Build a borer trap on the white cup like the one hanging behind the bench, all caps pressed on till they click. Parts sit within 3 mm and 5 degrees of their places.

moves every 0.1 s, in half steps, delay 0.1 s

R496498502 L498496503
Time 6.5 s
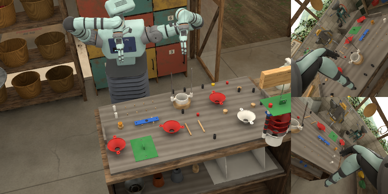C537 R440744678500600500502500400080t513490603i518589604m503590605e364697706 L534740683500600500498500600080t513510603i518411604m503410605e566734761

B502502501
B507509504
B513518508
B519527512
B524535516
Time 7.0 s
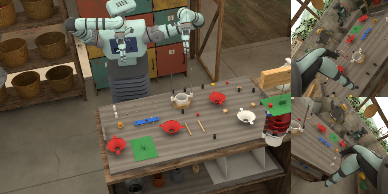C537 R446744675501600500504500400080t513490603i518589604m503590605e369697702 L540740682501600500496500600080t513510603i518411604m503410605e570734760

R513498498 B529542519
B533546521
B535550523
B536553524
B537554525
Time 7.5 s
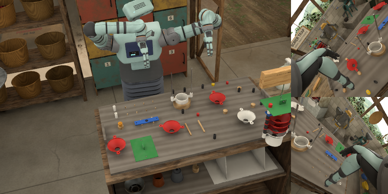C537 R481744660500600500512500401080t513490603i518589604m503590605e400697682 L575740673500600500488500599080t513510603i518411604m503410605e595734755

B537553524
B535550523
B532546521
B528540519
B524533515
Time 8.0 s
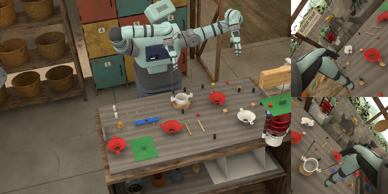C537 R521744647500600500521500402080t513490603i518589604m503590605e437696662 L613741668500600500479500598080t513510603i518411604m503410605e626735751

B518526512
B512517508
B506508504
hold
R490496502
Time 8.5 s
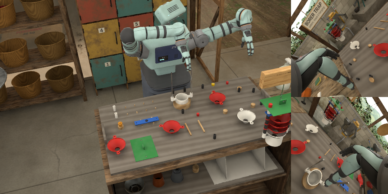C537 R536744643500600500524500403080t513490603i518589604m503590605e454696654 L627741667500600500476500597080t513510603i518411604m503410605e639734751

hold
hold
hold
L503500500
hold
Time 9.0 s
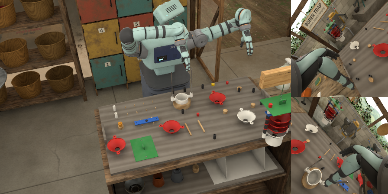C537 R535744643500600500524500403080t513490603i518589604m503590605e455697653 L626741668500600500476500597080t513510603i518411604m503410605e639735751

hold
hold
hold
R499496501 L499502501
Re501508501 L500512500e503516494
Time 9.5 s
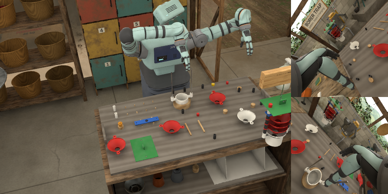C537 R534744643500600500524500403080t513490603i518589604m503590605e455697653 L625741668500600500476500597080t513510603i518411604m503410605e639734751

R497496503e501516501 L499522499e504532490
Re500522500 L497526500e505542486
R497494500e501520501 L497524500500500500500e505542486
Re501520501 L496522502e505538488
R497498503e503516500 L495516506e502530491
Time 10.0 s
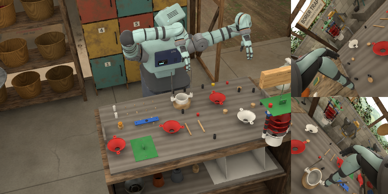C537 R535744643500600500524500403080t513490603i518589604m503590605e454701654 L626748667500600500476500597080t513510603i518411604m503410605e641743748

Re503510500 L496506507e501518496
L497496506
hold
R496498502
hold
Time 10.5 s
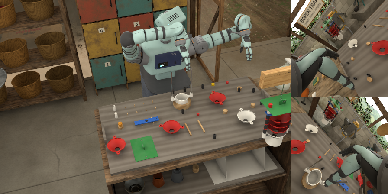C537 R535744643500600500524500403080t513490603i518589604m503590605e455703654 L626750668500600500476500597080t513510603i518411604m503410605e641748747

hold
E493502
E471508
E440516
E414523
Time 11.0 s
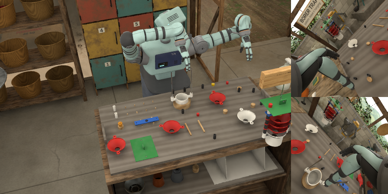C537 R535744643500600500524500403080t513490603i518589604m503590605e455703654 L626750667500600500476500597080t513510603i518411604m503410605e641748747

E405525
E419522
E449514
hold
hold
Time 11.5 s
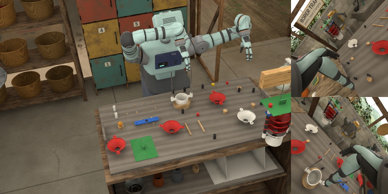C537 R535744643500600500524500403080t513490603i518589604m503590605e455703654 L626750667500600500476500597080t513510603i518411604m503410605e641748747

hold
hold
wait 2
R497494503 L497494503
R497484505e500482510 L497482505498500500500e499486506
R497466505498500500500e497460520 L494466507e495462511
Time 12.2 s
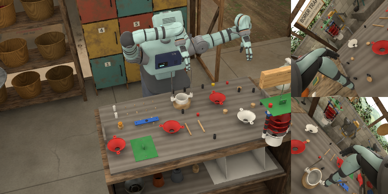C537 R535744643500600500524500403080t513490603i518589604m503590605e455703654 L626750667500600500476500597080t513510603i518411604m503410605e641748747

R494450507e496446524 L494452509e492442515
R494444507e498444524 L496444507e490432514
R498450501e499450520 L497448503e490434514
R499458498e501456515 L499456498e491440512
R499462496e501458513 L499462496e493442513
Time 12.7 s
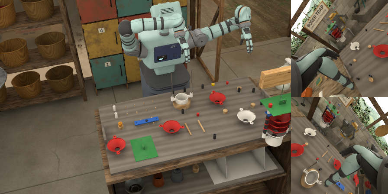C537 R534730644500600499524499403080t513490603i518589604m503590605e454689661 L625736669500600500476500597080t513510603i518411604m503410605e639733751

R499468496e502460509 L499466498e493446513
R497480497e501468504 L498480500e498460510
R496494499500500500500e502484500 L498492500500500500500e499482504
hold
hold
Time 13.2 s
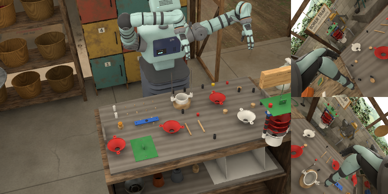C537 R534726643500600500524500403080t513490603i518589604m503590605e454679663 L626731668500600500476500597080t513510603i518411604m503410605e638721754

hold
hold
hold
hold
Li501500500m501500500
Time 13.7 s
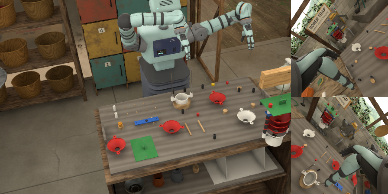C537 R535726643500600500524500403080t513490603i518589604m503590605e453680663 L626731667500600500476500597080t513510603i518411604m503410605e638721753

Li502500500
Lm502500500
hold
hold
R497496503
hold
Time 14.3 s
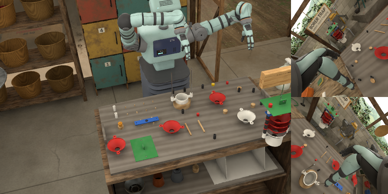C537 R535726643500600500524500403080t513490603i518589604m503590605e454680663 L626731667500600500476500597080t513510603i520411604m505411605e638721753

hold
Ri498500500m500490501
Ri497500500m500463490
Ri496500500m501451470
Ri497500500m502462462
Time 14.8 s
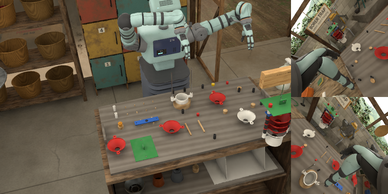C537 R535725643500600500524500403074t513490603i516589604m503565602e454680663 L626731667500600500476500597080t513510603i520411604m506411605e638721753

Rm502482470
Ri499500500m501495486
Rm500498494
Rm500500496
hold
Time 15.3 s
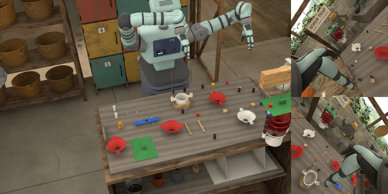C537 R535725643500600500524500403060t513489603i513589604m505536566e454680663 L626731667500600500476500597080t513510603i520411604m506411605e638721753

hold
Le504508493
R492496500 L497502503t500497501i500507501m500504500
R479498493500504500500 L496518501t500491501i500512501m500509500
R463498485500510500500 L498538501t500489501i500514501m500512500
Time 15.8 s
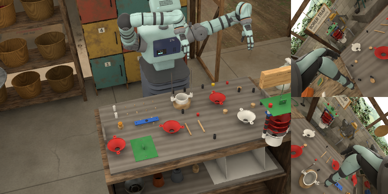C537 R534725643500600500523500403061t513489603i513589604m505537563e453680663 L626732668500600500476500597080t513509604i520415605m506413605e638723753

R444496476500516500500 L498560501t500488500i500512500m500512500e514560495
R431496471500520500500 L498574493500496502500t500489500i500511500m500512500e512564493
R420498464500522500500 L501576478500486510500t500489500i500511500m500512500e507544496
R413500460500524500500 L503566464500478516500t500487500i500511500m500512500e502510490
R411500459502526500500 L503542453500474518500t500489500i500505500m500512500e500484482
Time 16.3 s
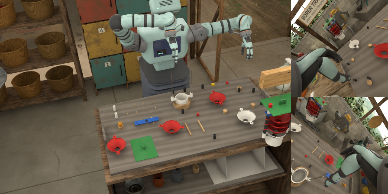C537 R517726634500600500506500400061t513489603i513589604m505537563e441681664 L626751664494600500469498595045t513491605i520435606m505432605e641736752

R411502459500526500500 L507522448499472520500t500490500i500506500m500505500e500476467
R411508459500526502500 L509514449497472522500t500497500m500505500e503500455
R417512461500524502500 L509512449497470522500t500496500
R430514468500520502500 L509514449499470520500t500496499i500503499m500504499
R442514475500518500500 L507514448497472520500t500499500i500501500m500501500
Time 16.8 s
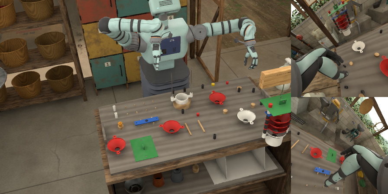C537 R494728623500600500483501401061t513489603i513589604m505537563e426684666 L628758649475597495446490584026t513481605i520442606m505442605e642735742

R457510481500514500500 L507514448497472520500t500499500
R472506489500508502500 L507514448499470520500
R486500497 L506514450497470522500
L506516450497470522500
L506516450499470520500
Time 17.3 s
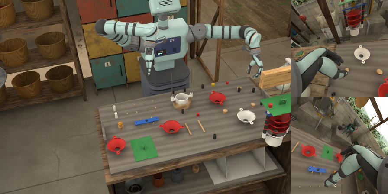C537 R486731619500600501475501403061t513489603i513589604m505537563e420687667 L630762635460590486430479568024t513479605i520443606m505442605e641743728

R497498503 L506516450499472520500
L506514450497472520500
L506514450497470520500
L506516452497470520500
L506516450497470520500
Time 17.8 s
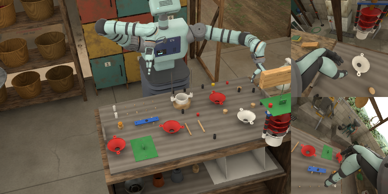C537 R486731619500600501475500403061t513489603i513589604m505537563e420687667 L632768619447579471419462545024t513479605i520443606m505442605e638748715

L504516450497470520500
L504514450499470522500
L506514452499470522500
L504518451497470520500
L503526453497472520500
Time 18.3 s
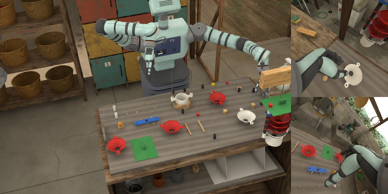C537 R486731619500600501475500403061t513489603i513589604m505537563e420687667 L634773604442567454419445522024t513479605i520443606m505442605e632751703

L504540460497472520500
L503568472498474518500
L502586484499478514500
L501582496500484510500
L500568502498488508500
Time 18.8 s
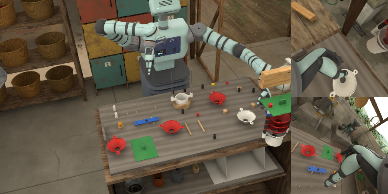C537 R485731619500600501475500403061t513489603i513589604m505537563e420687667 L635788595443557441426433506024t513479605i520443606m505442605e625757695

L499548504499492504500
L497530503500496502500
L497512503
hold
hold
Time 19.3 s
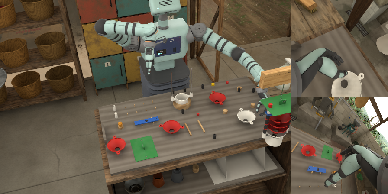C537 R485731619500600501475500403061t513489603i513589604m505537563e420687667 L635801595444555437429430502024t513479605i520443606m505442605e624764696

hold
hold
R499496504 L497494503
R497494503 L497492503
L497492503
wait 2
L493504502
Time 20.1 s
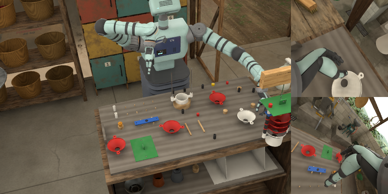C537 R485730619500600501475500403061t513489603i513589604m505537563e420686667 L635800595444555437429430502024t513479605i520443606m505442605e624763696

L489510503500498502500
L483514504
L479518503
L479518503
L481514502
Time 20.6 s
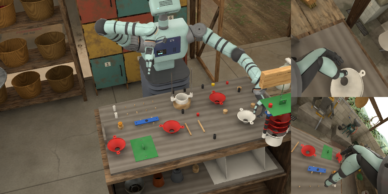C537 R485730619500600501475500403061t513489603i513589604m505537563e420686667 L632804595445554437429429501024t513479605i520443606m505442605e624766697

L487508503
L491504504
L495500503
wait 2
Lt500497500i500504500m500503500
Lt500495500i500506500m500505500
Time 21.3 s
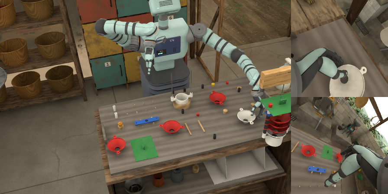C537 R485730619500600501475500403061t513489603i513589604m505537563e420686667 L629807595444554437429429501024t513479605i520443606m505442605e624768697

Lt500495500i500506500m500505500
Lt500495500i500506500m500505500
Lt500495500i500506500m500505500
Lt500495500i500507500m500505500
Lt500495500i500507500m500506500
